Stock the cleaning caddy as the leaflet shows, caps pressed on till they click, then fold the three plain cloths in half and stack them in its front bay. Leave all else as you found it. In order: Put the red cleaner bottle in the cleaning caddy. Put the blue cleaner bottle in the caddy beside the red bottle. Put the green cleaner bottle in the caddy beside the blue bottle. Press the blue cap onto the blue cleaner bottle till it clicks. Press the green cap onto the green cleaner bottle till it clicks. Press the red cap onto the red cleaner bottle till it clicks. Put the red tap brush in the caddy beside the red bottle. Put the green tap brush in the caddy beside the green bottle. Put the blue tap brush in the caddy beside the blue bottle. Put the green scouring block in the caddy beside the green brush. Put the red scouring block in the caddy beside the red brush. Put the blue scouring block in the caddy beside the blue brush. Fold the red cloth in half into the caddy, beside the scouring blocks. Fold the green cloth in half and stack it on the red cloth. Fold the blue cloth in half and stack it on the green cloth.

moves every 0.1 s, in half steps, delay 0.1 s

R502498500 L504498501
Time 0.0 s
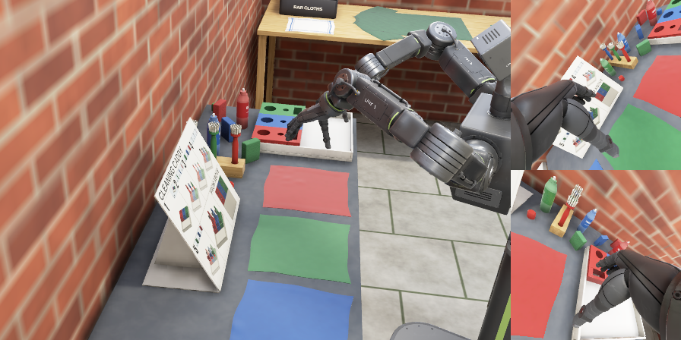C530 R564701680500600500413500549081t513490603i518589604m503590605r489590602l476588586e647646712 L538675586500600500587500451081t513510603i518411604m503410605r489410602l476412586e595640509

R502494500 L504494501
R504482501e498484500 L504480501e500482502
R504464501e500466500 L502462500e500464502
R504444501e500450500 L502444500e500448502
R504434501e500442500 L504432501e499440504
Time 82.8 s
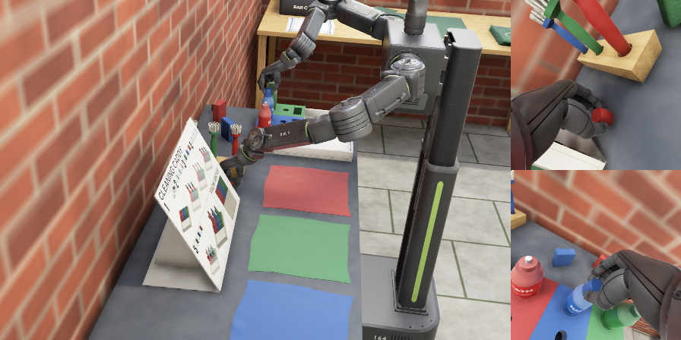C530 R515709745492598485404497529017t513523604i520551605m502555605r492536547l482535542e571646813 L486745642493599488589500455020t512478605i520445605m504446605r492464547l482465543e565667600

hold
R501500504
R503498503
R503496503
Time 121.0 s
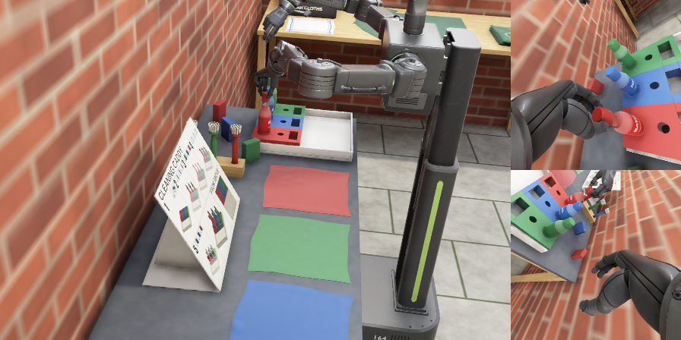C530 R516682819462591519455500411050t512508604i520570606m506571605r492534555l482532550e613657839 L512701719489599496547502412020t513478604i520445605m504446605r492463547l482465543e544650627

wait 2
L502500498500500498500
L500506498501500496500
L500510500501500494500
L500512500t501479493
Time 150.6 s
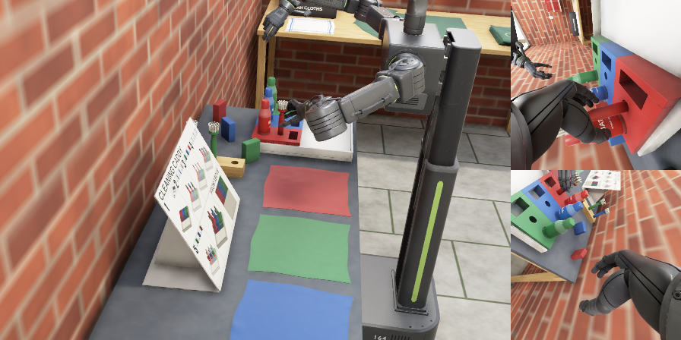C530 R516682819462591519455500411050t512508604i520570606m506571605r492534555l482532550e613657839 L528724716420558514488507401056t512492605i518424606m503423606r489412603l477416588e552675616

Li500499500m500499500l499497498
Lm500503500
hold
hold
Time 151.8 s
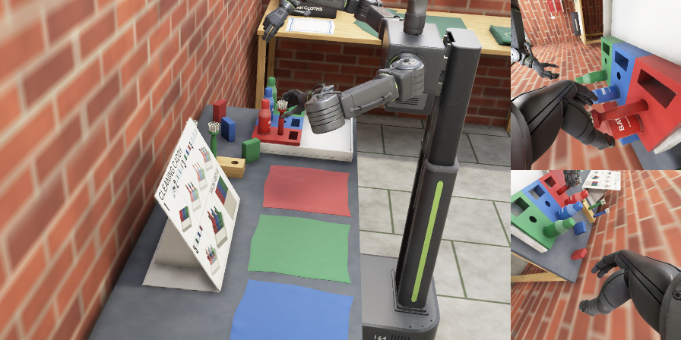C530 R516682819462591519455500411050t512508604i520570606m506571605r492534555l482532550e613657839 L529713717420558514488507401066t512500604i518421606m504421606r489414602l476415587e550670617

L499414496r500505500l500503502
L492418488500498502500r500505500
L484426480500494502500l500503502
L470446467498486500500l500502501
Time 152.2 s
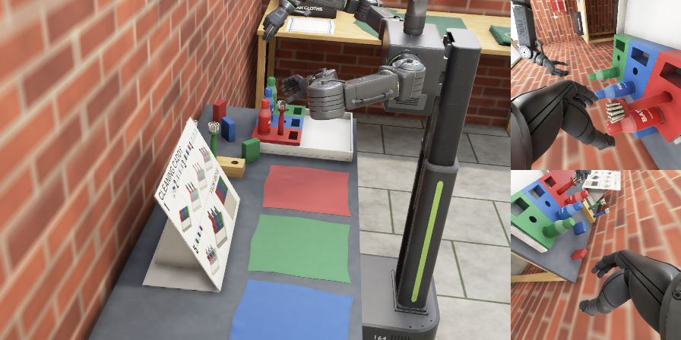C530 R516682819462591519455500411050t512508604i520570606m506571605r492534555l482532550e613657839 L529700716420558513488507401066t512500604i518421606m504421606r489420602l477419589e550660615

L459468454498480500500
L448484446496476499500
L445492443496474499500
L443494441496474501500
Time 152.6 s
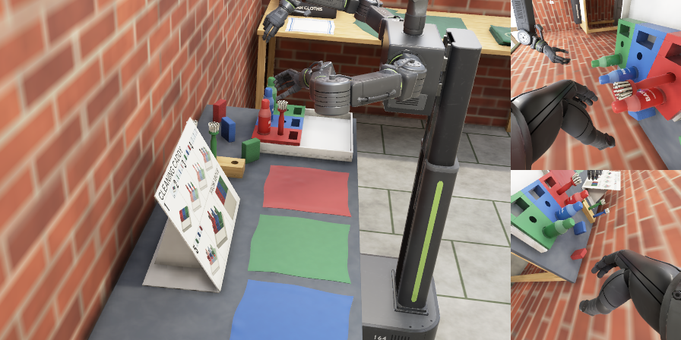C530 R516682819462591519455500411050t512508604i520571606m506571605r492534555l482532550e613657839 L522695710419559505498505400066t512500604i518421606m504421606r490421602l477420590e553655611

L443494441496474499500
L443496441496474501500e517488479
L441496439496474499500
L441498440496474501500
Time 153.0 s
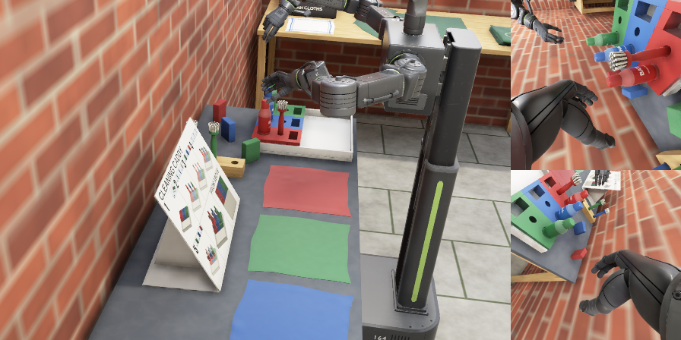C530 R516682819462591519455500411050t512508604i520570606m506571605r492534555l482532550e613657839 L513694700419559492512503401066t512500604i518421606m504421606r490421602l477420590e557654608

L441502440496472499500
L443508443496474499500
L444516445496478499500
L446530448498484502500
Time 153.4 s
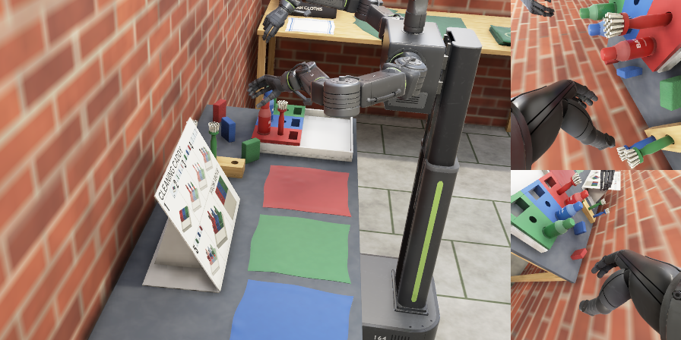C530 R516682819462591519455500411050t512508604i520570606m506571605r492534555l482532550e613656839 L503695691422559480526501403066t512500604i518421606m504421606r490421602l477420590e559653605

L447540452
L450550457
L453556461
L456560464500500500500
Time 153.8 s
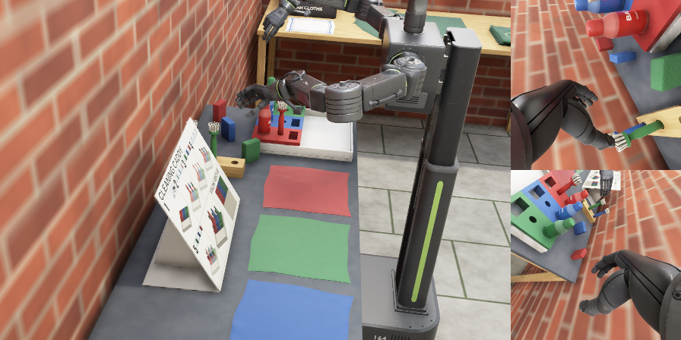C530 R516682819462591519455500411050t512508604i520571606m506571605r492534555l482532550e613656839 L495701683423558475531500405066t512500604i518421606m504421606r490421602l477420590e560656604

L456562464
L460558467
L463554470
L470544475
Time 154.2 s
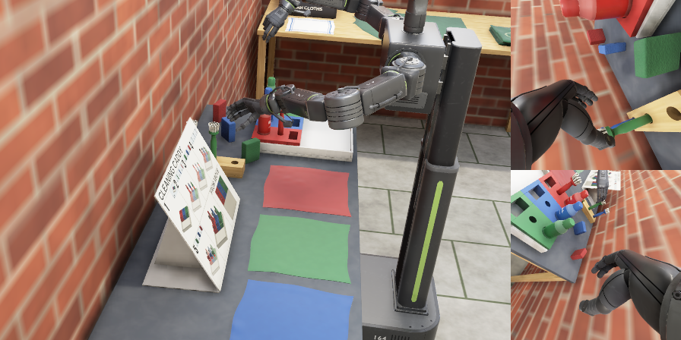C530 R516682819462591519455500411050t512508604i520570606m506571605r492534555l482532550e613656839 L488711678423559475531500405066t512500604i518421606m504421606r490421602l477420590e561660603

L479532481
L488518487
L495508493
hold
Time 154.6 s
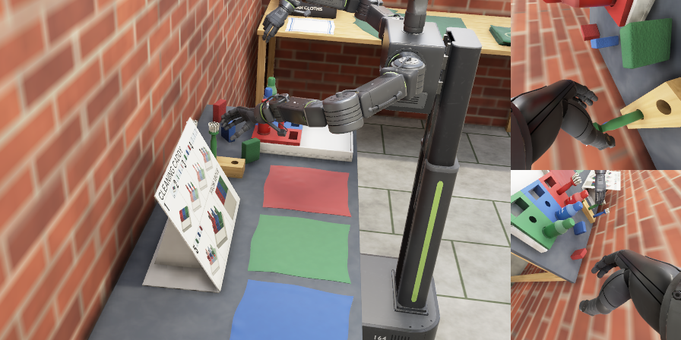C530 R516682819462591519455500411050t512508604i520571606m506571605r492534555l482532550e614656839 L484716675423559475531500405066t512500604i518421606m504421606r490421602l477420590e561663604

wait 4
L502498500
hold
hold
L497502497t500495500i500503499m500504499r500506500l500504502
L491506496
L483510494i500503500m500505500r500506500
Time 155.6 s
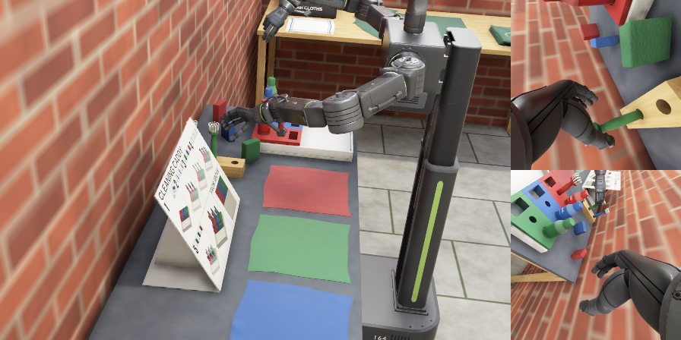C530 R516682819462591519455500411050t512508604i520570606m506571605r492534555l482532550e614656839 L484716675423559475531500405062t512498605i518423606m504423605r490423602l477422591e560663604

L479514493t500499500m500501500l500503501
L475518493t500495500i500504500m500502500
L473520490t500498500i500502500m500502500l500502500
L471520490t501500500i500499500m500501500
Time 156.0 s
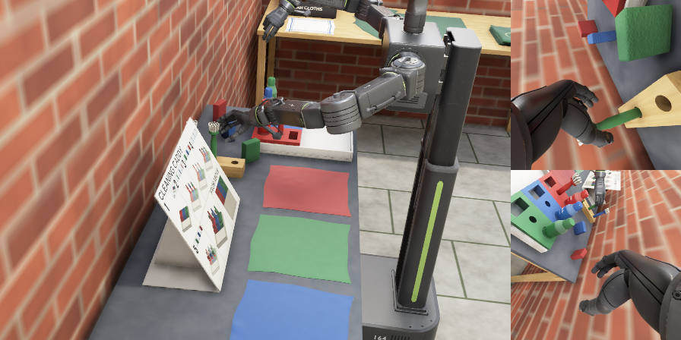C530 R516682819462591519455500411050t512508604i520570606m506571605r492534555l482532550e613656839 L480719674423559475531500405055t512494605i518426605m504426605r490427602l477425592e559664605

L473518490500502500500t501494500i500502500m500503500
L473518490t501500500i500502500m500501500
L477516491t500495500
L481512492t499502500
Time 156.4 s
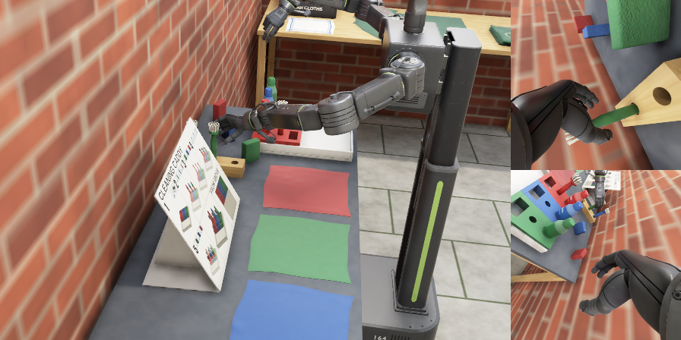C530 R516682819462591519455500411050t512508604i520570606m506571605r492534555l482532550e614656839 L475722673423559476530500405050t513491605i518428605m504428605r490428602l477426591e558666607

L487508495
L493504496
Lt500502500
hold
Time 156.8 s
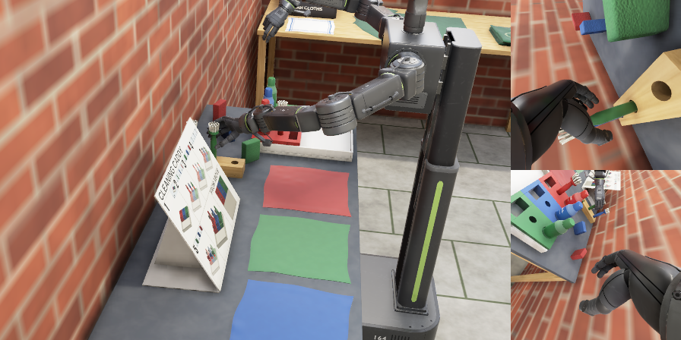C530 R516682819462591519455500411050t512508604i520571606m506571605r492534555l482532550e614656839 L473724672423559476530500405051t512492605i518428605m504428605r490428602l477426591e557667608

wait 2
Lt502488500i500506500m499504501
Lt501488500i502503501m499503501
Lt501488500i502503501m499503501
Lt501490500i502503501m499504501
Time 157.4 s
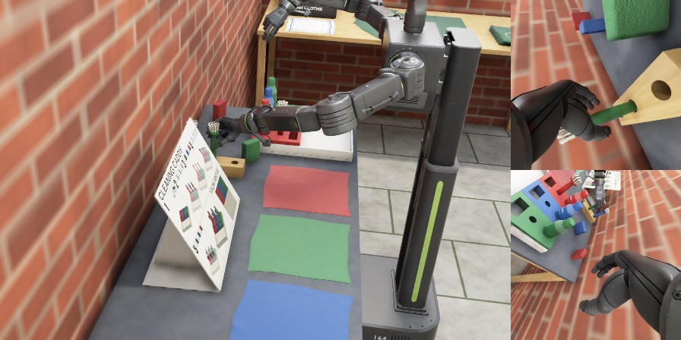C530 R516682819462591519455500411050t512508604i520570606m506571605r492534555l482532550e614656839 L473724672423559476530500405040t514484605i518431606m503431606r490428602l477426591e557667608

Lt501491500
Li500504500m500504500
Li499505500m500505500
Lt500499500m501505500
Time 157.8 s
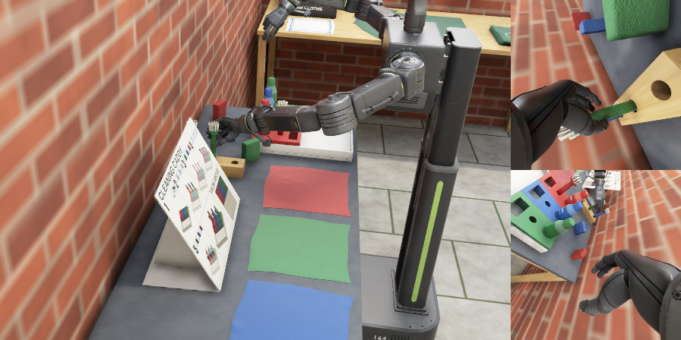C530 R516682819462591519455500411050t512508604i520571606m506571605r492534555l482532550e614656839 L473724672423559476530500405027t515474605i520435607m502435607r490428602l477426591e557667608

Li500504500m500505500
Li500504500m501505499
Li500505500m500505499
Li499505500m500505499
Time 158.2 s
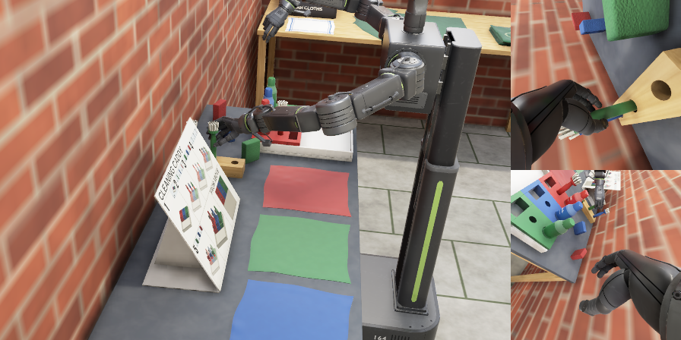C530 R516682819462591519455500411050t512508604i520571606m506571605r492534555l482532550e614656839 L473724672423559476530500405020t515474605i519440607m503441606r490428602l477426591e557667608

Li499505500m500505500
Li499506499m500505499
Lt500498500i499503499m501504500
Lt500489498i500507498m501506498
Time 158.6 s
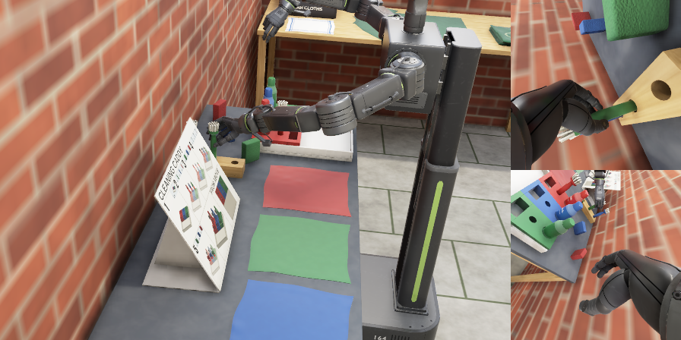C530 R516682819462591519455500411050t512508604i520571606m506571605r492534555l482532550e614656839 L473724672423559476530500405017t515475605i518446606m503446606r490428602l477426591e557667608

Li500507498m501506498
Lm500506497
hold
hold
